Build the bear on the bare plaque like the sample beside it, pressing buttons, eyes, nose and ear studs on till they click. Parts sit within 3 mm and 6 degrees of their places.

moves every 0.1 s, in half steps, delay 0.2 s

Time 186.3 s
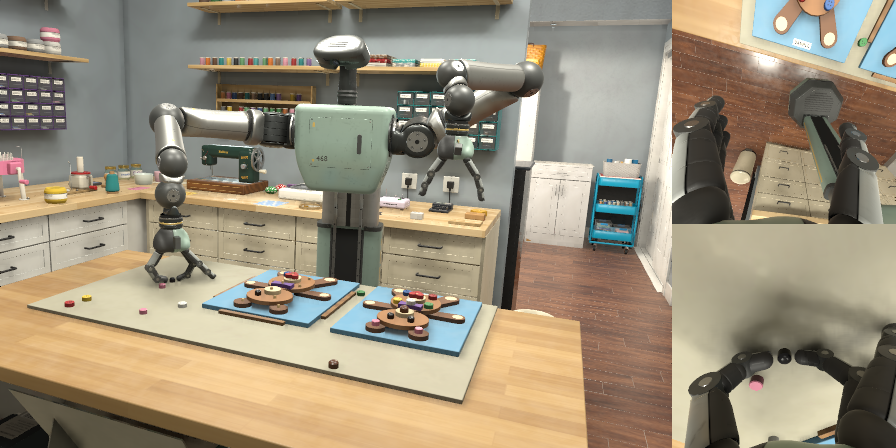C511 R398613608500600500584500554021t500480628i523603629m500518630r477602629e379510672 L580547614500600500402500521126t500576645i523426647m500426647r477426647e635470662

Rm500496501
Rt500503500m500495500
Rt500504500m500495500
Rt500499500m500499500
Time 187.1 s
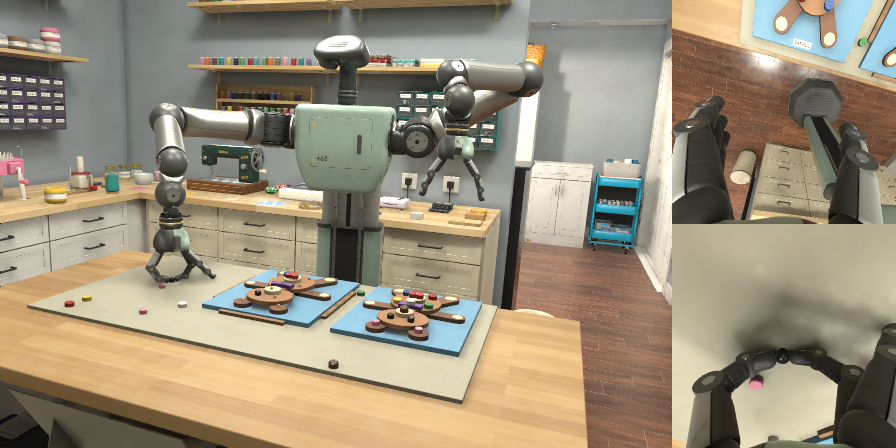C511 R398613608500600500584500554012t500483629i523602630m500513630r477602630e379510672 L580547614500600500402500521126t500576645i523426647m500426647r477426647e635470662

R500472502t500509496i500494505m500486493r500494505
R504446499i500494505r500494505
R510422496i500493505r500493505
R531418481500502500500i500493505m500486492e521450479
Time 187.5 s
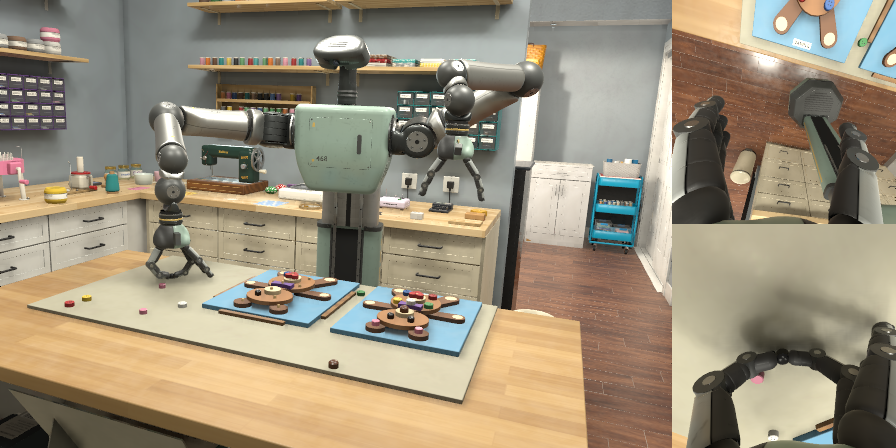C511 R399608608501600500584500554010t500484628i523595636m500511630r477595636e378507673 L579546614500600500402500521126t500576645i523426647m500426647r477426647e635470662

R565434460500504500500e545444449
R590458441500506500500i500496502
R601480434502508500500
R603494433502508500500
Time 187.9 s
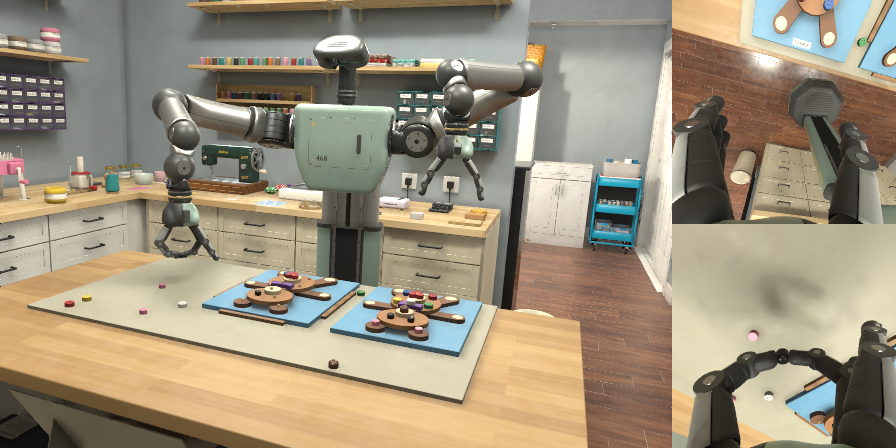C511 R408594602500600499586500552010t500484628i523589640m500511630r477585643e382499669 L579546614500600500402500521126t500576645i523426647m500426647r477426647e635470662

R601498434500510500500i500496502e585498422
R603500435498510500500i500494503e597492424
R599498436498510500500e599496434
R599498434500508500500i500495502
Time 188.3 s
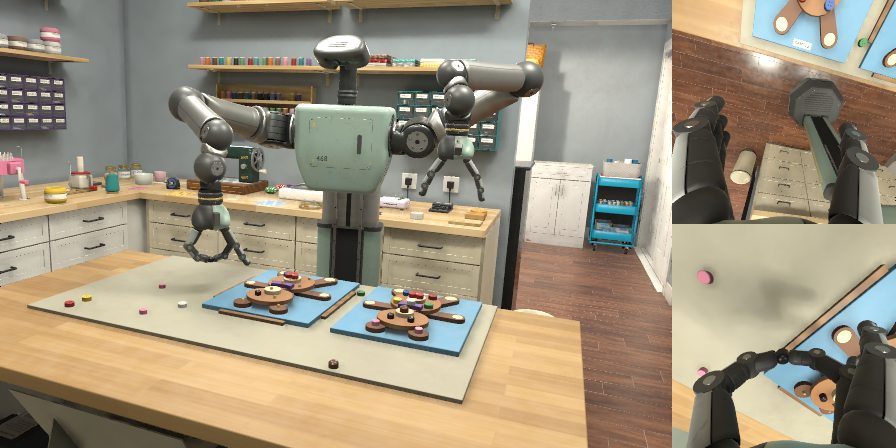C511 R431593586500600501589499545010t500484628i523585642m500511630r477584643e399497652 L580547614500600500402500521126t500576645i523426647m500426647r477426647e635470662

R599498434500508500500
R597502436498508500500i500497501
R594506439498508500500
R581516449500506500500
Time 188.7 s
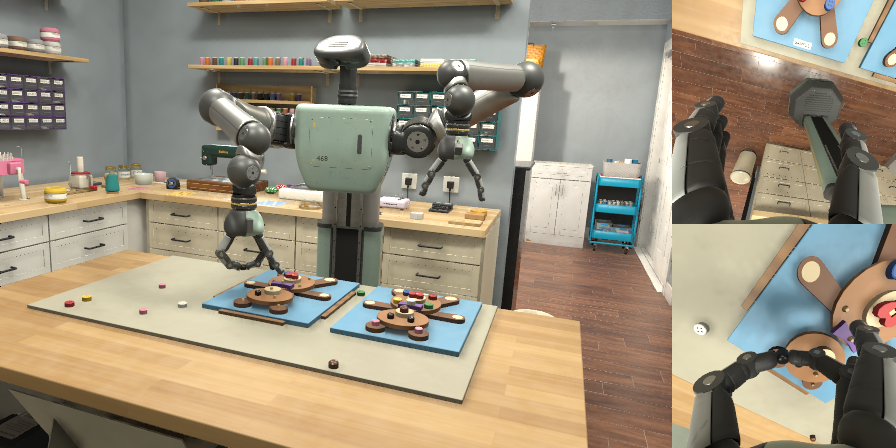C511 R453593571500600501592500539010t500484628i523579644m500511630r477584643e423499638 L580547614500600500402500521126t500576645i523426647m500426647r477426647e635470662

R563528460500504500500
R536534474498504500500
R515534490
R500524500
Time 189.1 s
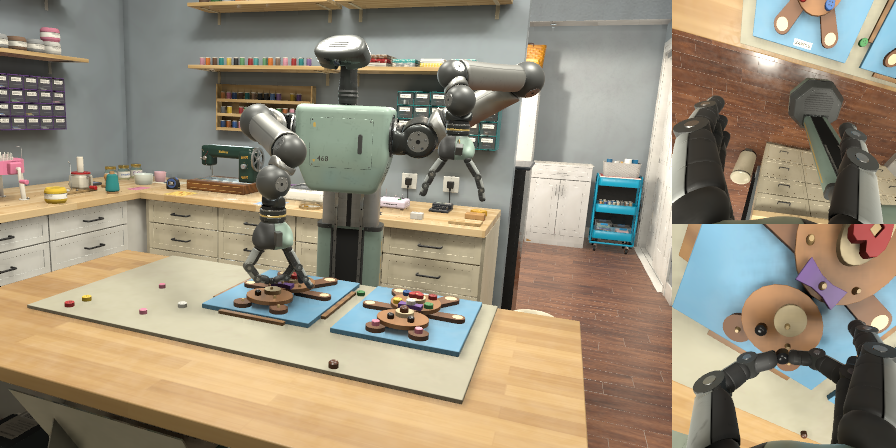C511 R470598561500600502593500535010t500484628i523578645m500511630r477584643e451508632 L580547614500600500402500521126t500576645i523426647m500426647r477426647e635470662

R497512505498500498500
hold
hold
hold
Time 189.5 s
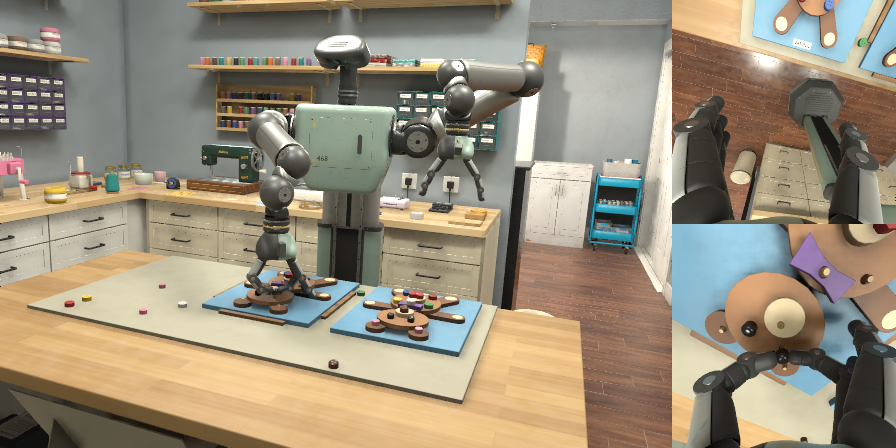C511 R471603560500600500594500535010t500484628i523578645m500511630r477584643e456513632 L580546614500600500402500521126t500576645i523426647m500426647r477426647e635470662

hold
hold
R493496507
hold
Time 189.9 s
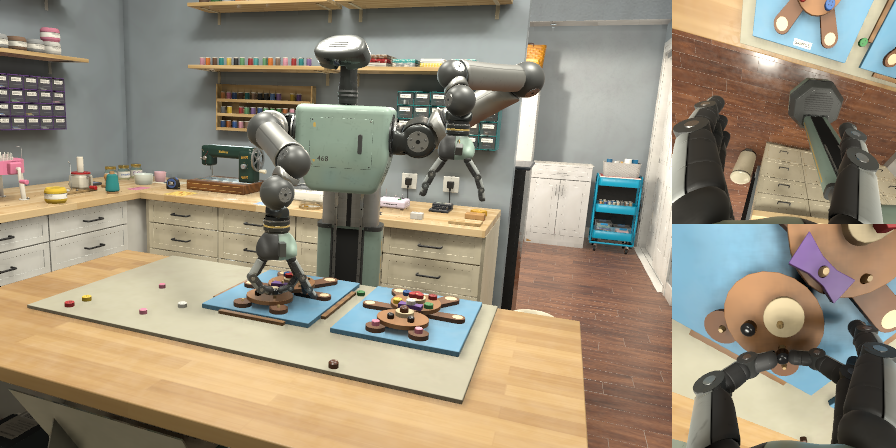C511 R471603559500600500594500535010t500484628i523578645m500511630r477584643e456513632 L580547614499600500402500521126t500576645i523426647m500426647r477426647e635470662

hold
hold
hold
hold
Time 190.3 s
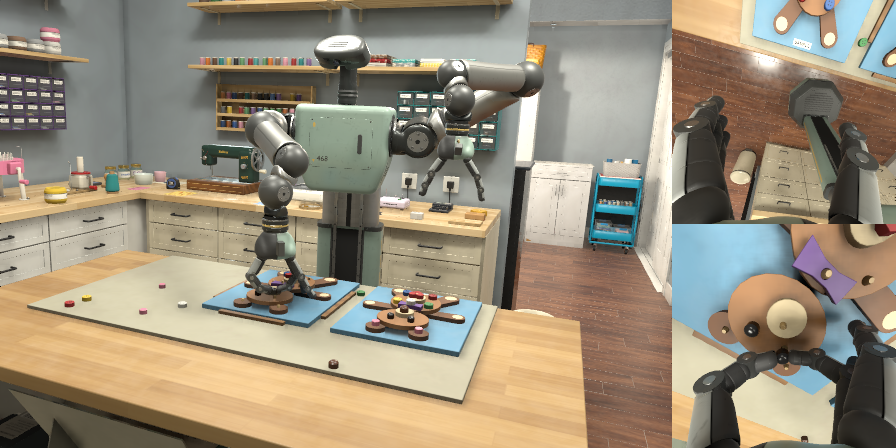C511 R470602560500600500594500535010t500484628i523578645m500511630r477584643e455512631 L580547614500600500402500521126t500576645i523426647m500426647r477426647e635470662

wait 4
R499500506
R501502506
R501504506
R501504506
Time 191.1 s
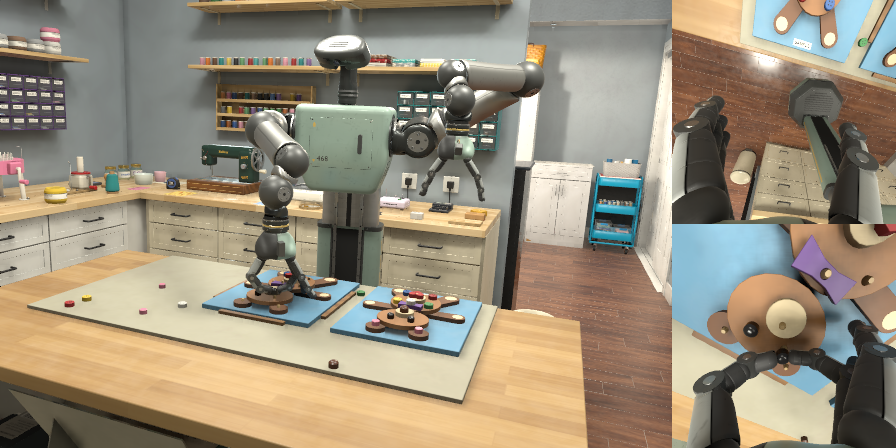C511 R471602560500600500594500535010t500484628i523578645m500511630r477584643e455512631 L580547614500600500402500521126t500576645i523426647m500426647r477426647e635470662

R499504506
R497504507
R497504505
R499506504
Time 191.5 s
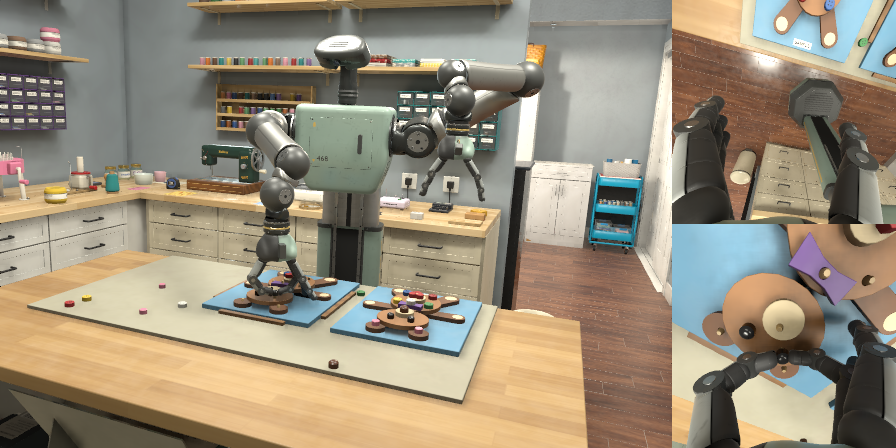C511 R471604560500600500594500535010t500484628i523578645m500511630r477584643e455513631 L580547614500600500402500521126t500576645i523426647m500426647r477426647e635470662

hold
hold
hold
Rt500505498m500490495r500503498
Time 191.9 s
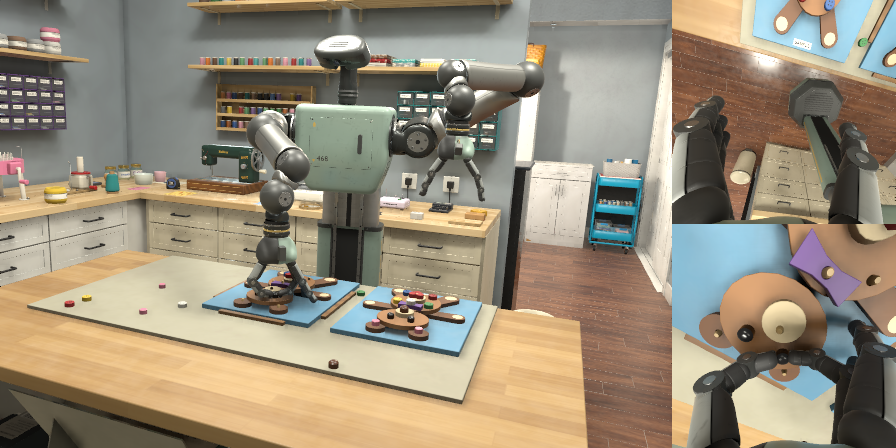C511 R471605560500600500594500535009t500485628i523578645m500511630r477584643e455514631 L580547614500600500402500521126t500576645i523426647m500426647r477426647e635470662

Rt500501500m500497499r500501500
Rt500499500m500500501
Rm500501500
Rt500499499
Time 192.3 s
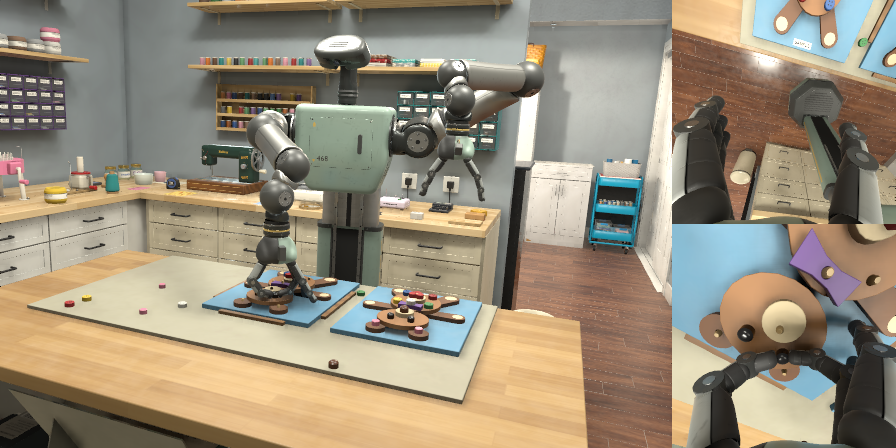C511 R471605560500600500594500535011t500484629i523578645m500512631r477584643e455514631 L580547614500600500402500521126t500576645i523426647m500426647r477426647e635470662

Rm500501499r500499501
Rt500496500i500505498m500505500r500503498
Rt500495500i500512494m500507500r500509494
Ri500517491r500507495
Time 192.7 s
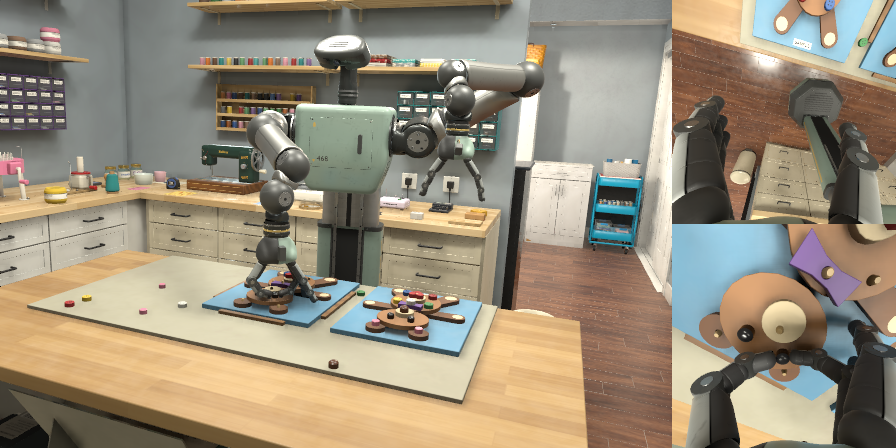C511 R471605560500600500594500535015t500482628i523579645m500514630r477585643e455514631 L580547614500600500402500521126t500576645i523426647m500426647r477426647e635470662

Rt500498501i500515490m500503500r500513491
R497498507t500500501i500511492r500508494
R495496505i500504496r500508494
R493492505t500501500r500504497
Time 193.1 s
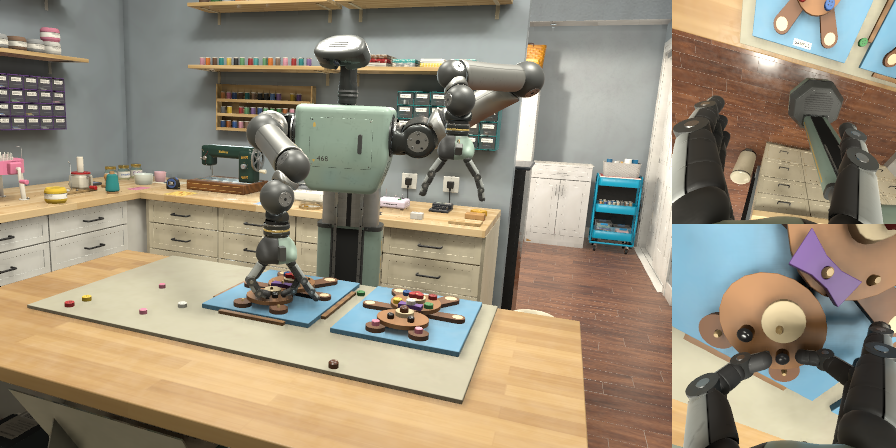C511 R471605560500600500594500535024t500478629i523595636m500519631r477592638e455514631 L580547614500600500402500521126t500576645i523426647m500426647r477426647e635470662

R495488505i500504497r500504497
R497482505r500504497
R499478506r500504496
R499478506i500504496r500504496
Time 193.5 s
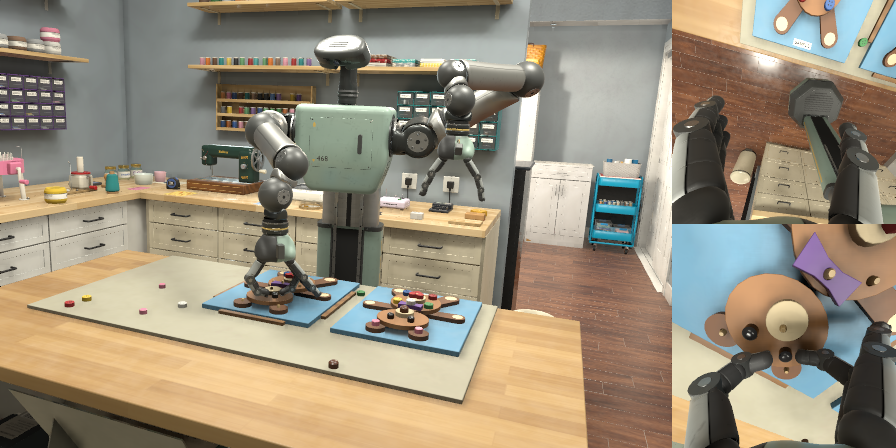C511 R470603560500600500594500535023t500479629i523596635m500519631r477597634e455513631 L580547614500600500402500521126t500576645i523426647m500426647r477426647e635470662

Ri500504496
R499496506r500502498
hold
hold
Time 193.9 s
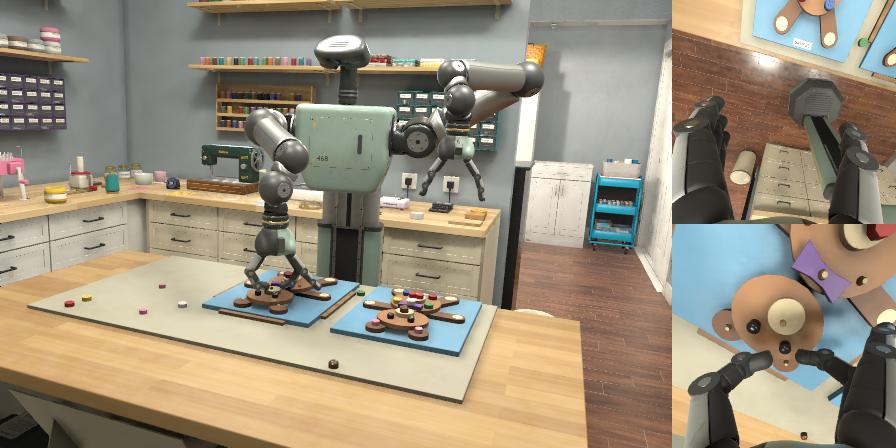C511 R471600560500600500594500535023t500479629i523598633m500519631r477597634e454511632 L580547614500600500402500521126t500576645i523426647m500426647r477426647e635470662

R499498504t500502500i500505496m500497500r500506494
R499496504t500505500m500495500
R499498504m500495500
Rt500504500m500495500
Rt500503500m500495500
Rt500503500m500495500
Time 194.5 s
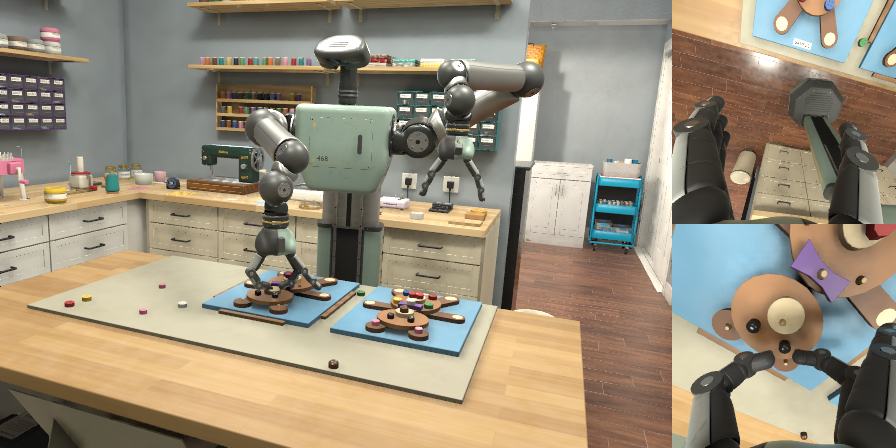C511 R471600560500600500594500535016t500482629i523601631m500516631r477597634e455511632 L580547614500600500402500521126t500576645i523426647m500426647r477426647e635470662

R499500506t500503500m500495500
R499502506t500504500m500495500
R499504504t500504500m500495500
R499506504t500504500m500495500
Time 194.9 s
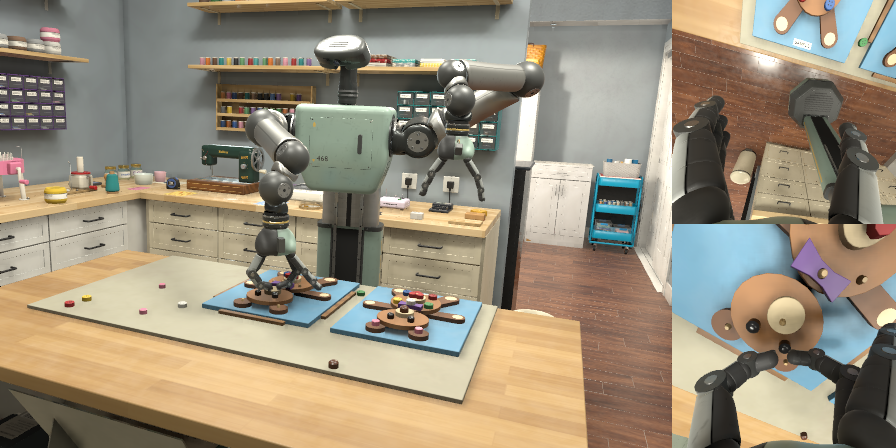C511 R471600560500600500594500535008t500485629i523602630m500510631r477598633e455511632 L580547614500600500402500521126t500576645i523426647m500426647r477426647e635470662

R499514506t500505500
R497522505t500505500
R497526507t500504500
R499532508
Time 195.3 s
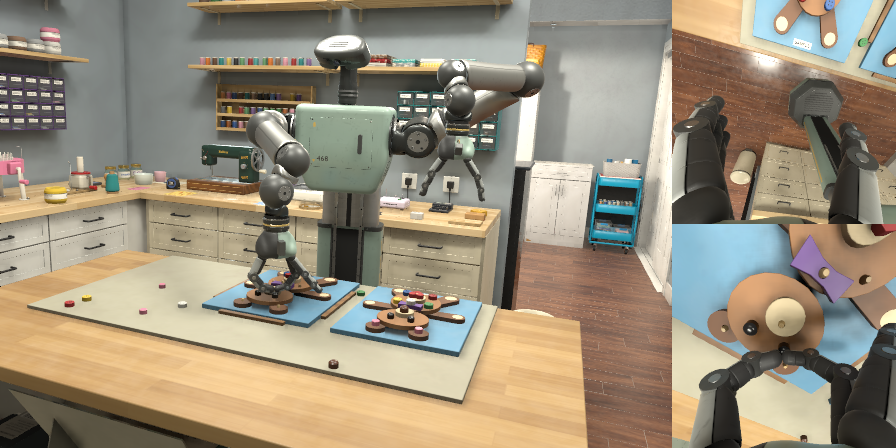C511 R471602559500600500594500535000t500489629i523602630m500505630r477598633e455512632 L580547614500600500402500521126t500576645i523426647m500426647r477426647e635470662

R499534506t500503501
R499528508
R501516508t500502502
R501504508
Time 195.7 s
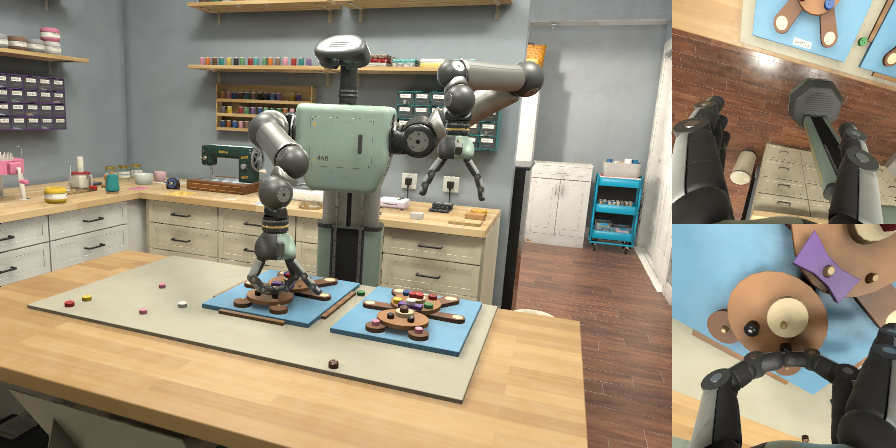C511 R470603559500600499594500534000t500492627i523602630m500506628r477598633e456514632 L580546614499600500402500521126t500576645i523426647m500426647r477426647e635470662

R501502508
Rt500501499m500498499r500504496
Rt500505497i500498502m500492495r500502498
Rt500508495i500495504m500487492r500499501
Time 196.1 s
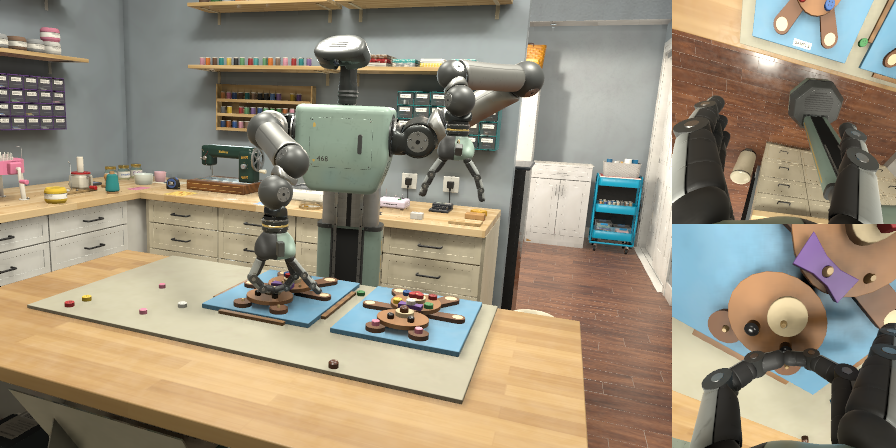C511 R470602559500600500594500535000t500492629i523602630m500506630r477598633e456513632 L580547613500600500402500521126t500576645i523426647m500426647r477426647e635470662

R499500506t500508495i500494505m500487492
R497484507t500503498i500497502m500494496r500502499
R491468509t500492500i500503498m500507500r500504496
R469458519500498500500t500485503i500506495m500516502
